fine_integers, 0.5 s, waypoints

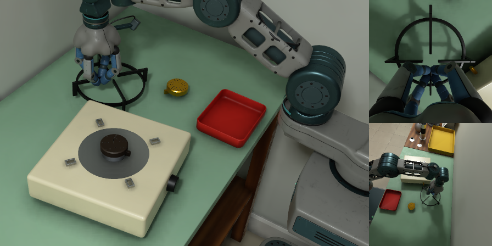R 724 85 65, -3 -2 -100, -20 98 -2, 6, tips 0 -12 156, 13 0 156, 0 12 157, -12 0 156. Camera 62 938 912, 32 -67 -67, -85 -51 10
72397,8461,6527,3060,-30969,340,564,0,-1222,15572,1272,0,15639,0,1242,15688,-1205,0,15646

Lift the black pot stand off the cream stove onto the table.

72399,8441,4440,3051,-30846,344,0,0,-377,15127,-231,0,14738,0,-320,14722,290,0,14748
